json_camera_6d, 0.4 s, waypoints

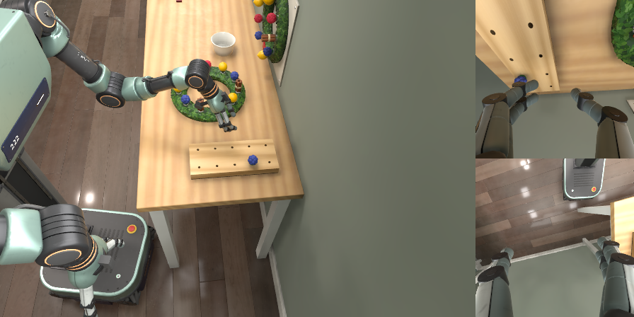R -274 244 669, -7 56 82, 8 -82 57, 126, tips 0 -75 146, 12 74 147, -12 74 147. L -21 -138 1186, 44 53 72, 8 -82 56, 50, tips 0 34 146, 12 -33 147, -12 -33 147. Base. Camera 1048, 6 -56 -82
{"right": {"position": [-0.274, 0.244, 0.669], "rotation": [-0.994, -0.107, -0.007, 0.084, -0.820, 0.567], "gripper": 0.126, "thumb": [0.000, -0.075, 0.146], "index": [0.012, 0.074, 0.147], "middle": [-0.012, 0.074, 0.147]}, "left": {"position": [-0.021, -0.138, 1.186], "rotation": [-0.894, 0.195, 0.403, 0.075, -0.822, 0.564], "gripper": 0.050, "thumb": [0.000, 0.034, 0.146], "index": [0.012, -0.033, 0.147], "middle": [-0.012, -0.033, 0.147]}, "base": [0.000, 0.000, 0.000]}

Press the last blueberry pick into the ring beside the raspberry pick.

{"right": {"position": [-0.274, 0.244, 0.669], "rotation": [-0.994, -0.106, -0.006, 0.084, -0.820, 0.566], "gripper": 0.126, "thumb": [0.000, -0.075, 0.146], "index": [0.012, 0.074, 0.147], "middle": [-0.012, 0.074, 0.147]}, "left": {"position": [0.006, -0.051, 1.145], "rotation": [-0.864, 0.102, 0.493, 0.227, -0.796, 0.562], "gripper": 0.050, "thumb": [0.000, 0.034, 0.146], "index": [0.012, -0.033, 0.147], "middle": [-0.012, -0.033, 0.147]}, "base": [0.000, 0.000, 0.000]}
